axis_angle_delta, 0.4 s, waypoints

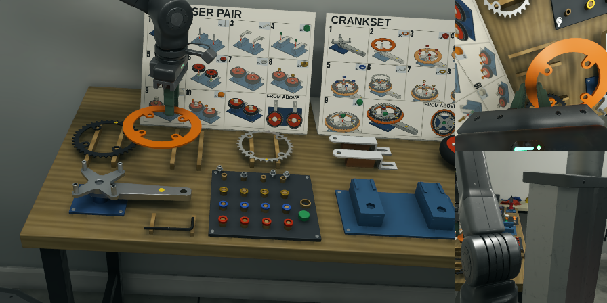R 567 -192 99, 0 0 -100, -78 -63 0, 21. Base. Camera -35 -1094 737, 54 62 -57, 78 -62 5

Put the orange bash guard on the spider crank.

position: -15.3 -2.8 0.3; rotation: -0.07 0.02 1.00 5.5; gripper: 0.0
